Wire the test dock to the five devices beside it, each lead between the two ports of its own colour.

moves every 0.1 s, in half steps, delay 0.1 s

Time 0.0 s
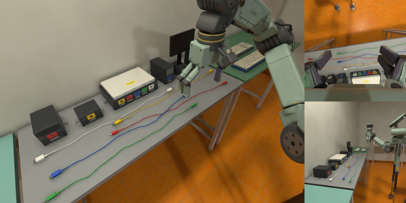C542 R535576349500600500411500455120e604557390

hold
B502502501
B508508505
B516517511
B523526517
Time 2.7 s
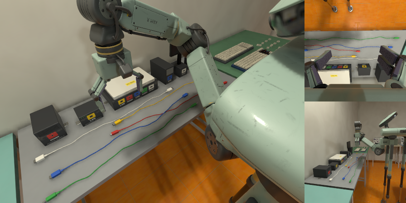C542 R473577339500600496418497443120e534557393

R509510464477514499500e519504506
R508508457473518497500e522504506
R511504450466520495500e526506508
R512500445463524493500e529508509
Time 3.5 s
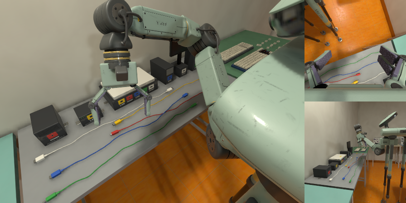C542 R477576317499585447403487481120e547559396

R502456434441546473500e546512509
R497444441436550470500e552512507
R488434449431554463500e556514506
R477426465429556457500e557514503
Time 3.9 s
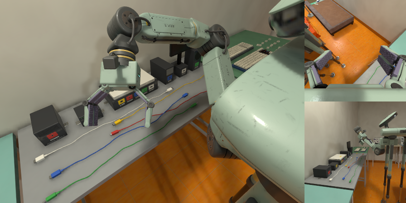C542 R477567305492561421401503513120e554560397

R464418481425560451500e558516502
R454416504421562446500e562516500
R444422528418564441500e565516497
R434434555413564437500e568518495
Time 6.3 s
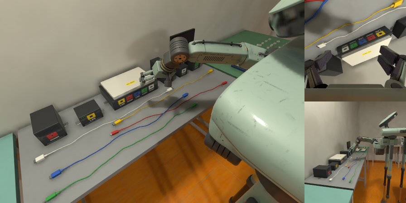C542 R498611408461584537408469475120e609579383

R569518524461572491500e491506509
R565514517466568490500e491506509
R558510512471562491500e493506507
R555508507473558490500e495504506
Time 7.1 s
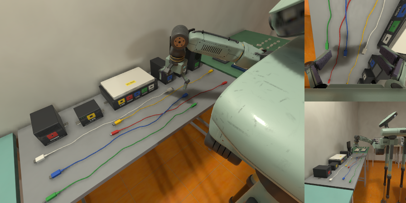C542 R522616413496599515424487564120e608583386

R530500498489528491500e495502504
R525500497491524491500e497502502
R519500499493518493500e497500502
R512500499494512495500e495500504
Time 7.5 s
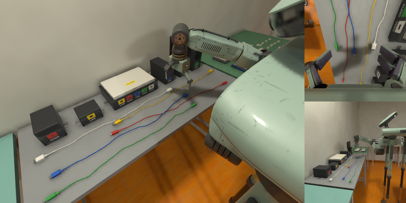C542 R528616412505600506439498579120e608584386

R507498500498506497500e498498501
hold
R500500500500502500500
hold
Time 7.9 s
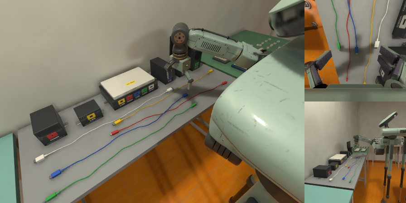C542 R529616412507600505442500581120e608584387

hold
R489514518500498500460e494480499
R477528539500498500460e484458499
R467540556500500500460e473458507
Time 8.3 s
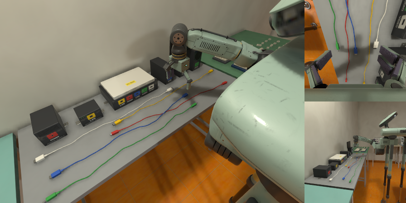C542 R527619416507600504442500581115e606580387

R464544563500500500460e464486521
R461544565501500502460e459512532
R459546567501500502460e454520536
R463540561503500500460
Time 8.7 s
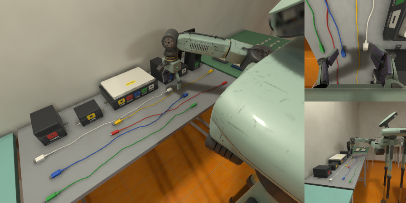C542 R520627427507600504442501581086e600579391

R470534551503500500461
R481520531
hold
hold
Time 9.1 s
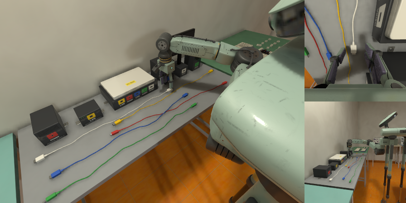C542 R515633436507600504442500581049e592582396

hold
R506524498500498500486
R512546496500496500500
R510552497
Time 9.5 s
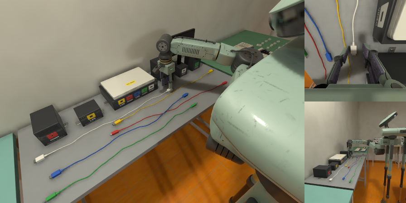C542 R516635436507600505441500581036e593583396

R506542501
R503524500
hold
hold
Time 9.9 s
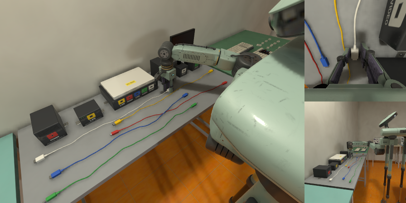C542 R517643436506600505440500580028e595588396

R500500500500500500493
hold
hold
hold
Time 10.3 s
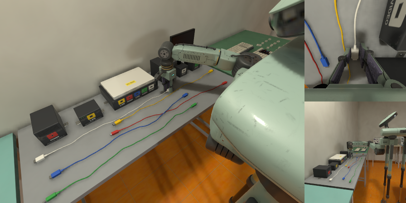C542 R517643436506600505440500580021e595588396

R500500500500500500478
hold
hold
hold
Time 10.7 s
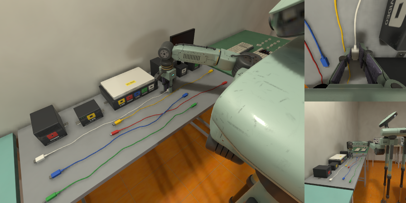C542 R517643436506600505440500580020e595588396

hold
hold
hold
hold
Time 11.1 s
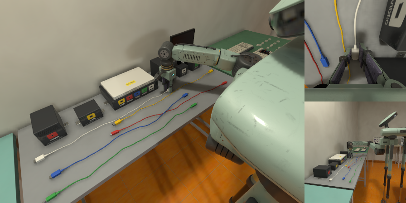C542 R517643436506600505440500580020e595588396

R500476500500492500500e498480497
R500452500500482500500
R504440502500470500500
R508448504500464500500
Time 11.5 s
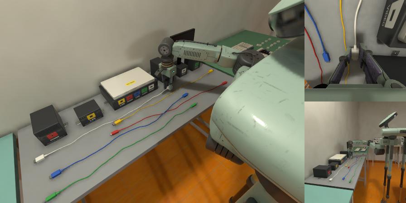C542 R517636436506600506434500575020e595585395

R515456511500462500500
R522462516500460500500
R529472523499460498500
R534482527499462498500e516500491
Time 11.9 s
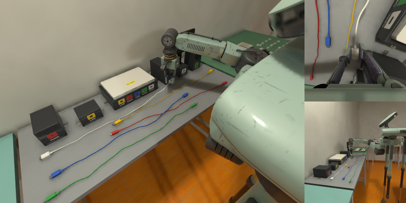C542 R521627438504600507415499553020e597583394

R540490531500460500500e519500489
R540496531500460500500
R540500531500460500500
R540500531502460499500
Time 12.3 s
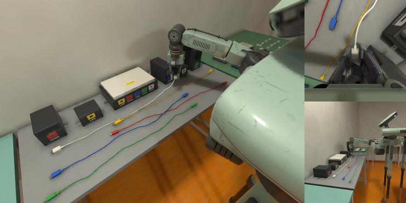C542 R528626444502600507404500528020e600584392

R540500531502460499500
R538500529500460500500
R540500531500460500500e513508493
R540500531500462500500e515502489
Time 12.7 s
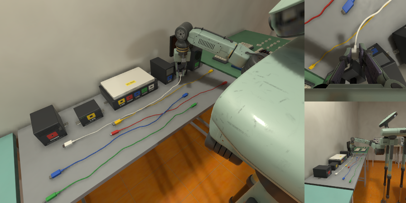C542 R538626451500600508400500496020e604587390

R540500531502462499500
R540502531502460499500
R540502531500460500500
R538504529500460500500
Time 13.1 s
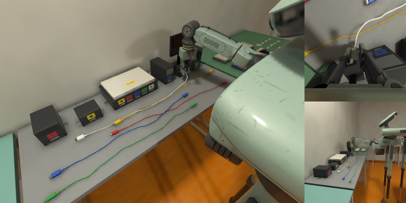C542 R545626457498600508404500471020e606588389

R536512529500460500500
R533522528502462499500
R520534525502470499500e501516502
R511540519500478500500e500516503
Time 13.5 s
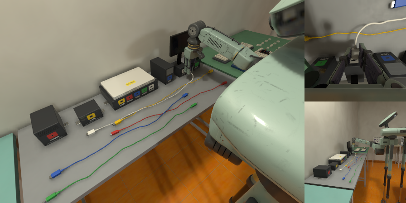C542 R552629463496600507416500447020e607591389

R503528510500488500500
hold
R500500500
hold
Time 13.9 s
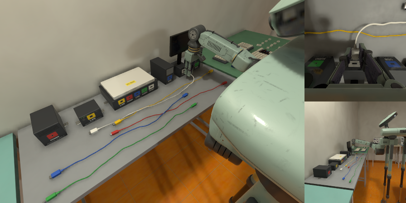C542 R553634465495600506420500440020e606594389

hold
hold
R494500509
R489500518
R487500519
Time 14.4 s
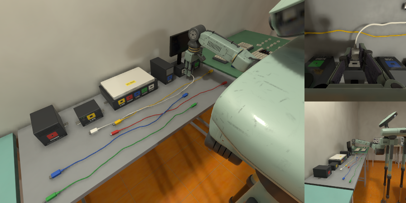C542 R553634465495600507420500440020e606594390

R491500514
R491498511
R489500515
R484500519
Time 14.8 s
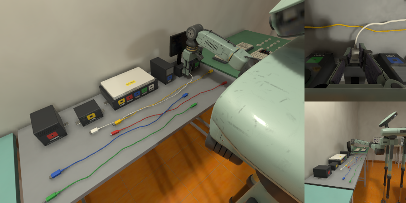C542 R551634468496600506420500440020e603594392

R480500524
R482502523
hold
R495502506
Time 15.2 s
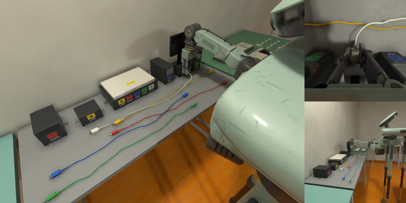C542 R549633470497600504420500440020e599593394

R500502497
R502500496
hold
hold
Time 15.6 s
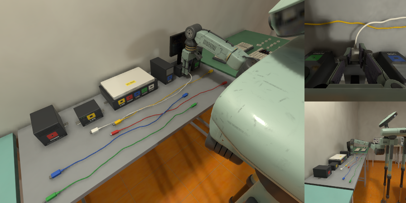C542 R550634470496600507420501440020e601594393

R499500498498500501510
hold
hold
hold
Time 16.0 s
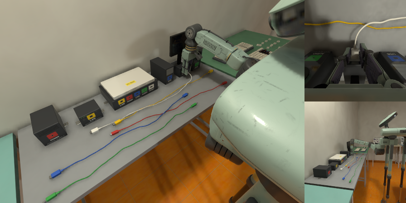C542 R549634470495600506420500440027e601594393

R504488492500502500500e510488490
R511468477500506500500
R513458466500516500509
R507464463500528500500
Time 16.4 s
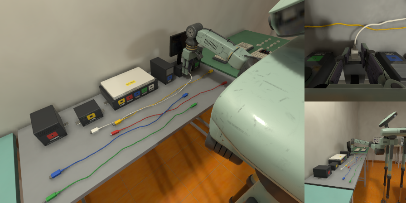C542 R550631468495600506419500442030e603592392

R500478463500534500500
R493484460500536500500
R491490457500538500500e517488485
R489494458500538500500e515478484
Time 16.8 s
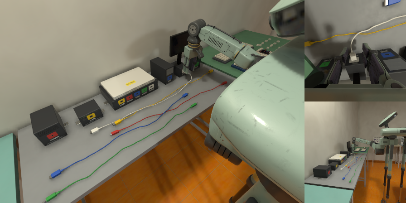C542 R551625460497600508408500461039e608590388

R488500459498538501500e515466479
R485500459498536501500e514462478
R485502459498536501500
R484500457500536500500
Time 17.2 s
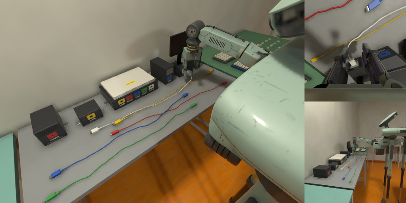C542 R548625451499600508401500487039e611584384

R485500459500538500500
R485500459498538501500
R485502459498536501500
R485504459498536501500e503482490
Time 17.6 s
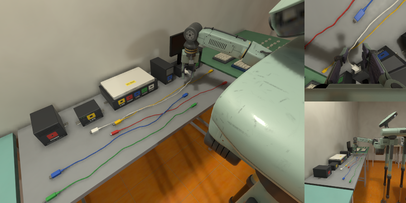C542 R545625441501600508401500517039e613581381

R485504459500538500500e503482490
R486506461500538500500e503488493
R486508461498536501500e501490494
R486510461498536501500
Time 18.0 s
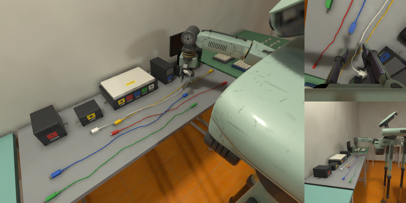C542 R542626434503600508408500540039e614579379

R486512461500536500500
R485516462500538500500
R485518462497538500500
R487520462497536500500
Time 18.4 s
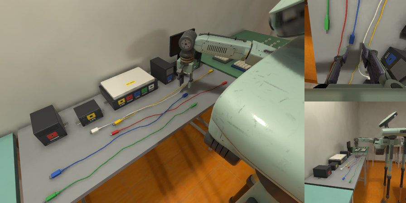C542 R539628426505600507422499562039e614577378

R490516473500528500500e501508502
R495508486
R498502497
hold
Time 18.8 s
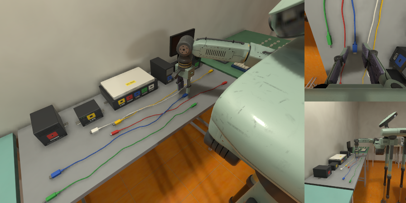C542 R537632420506600506435500576039e614577378

hold
R504526502500500500487
R506550505
R506558505
R505546504
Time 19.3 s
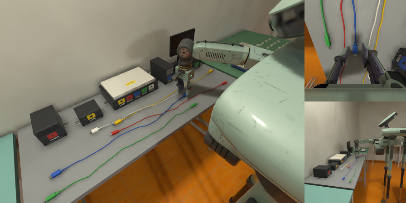C542 R538637420506600505435500576036e615580378

R503526500
hold
hold
R500500500500500500474
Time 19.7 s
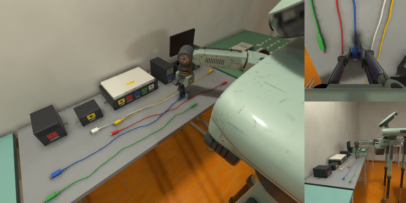C542 R538643421506600506435500576026e616584379

hold
hold
hold
hold
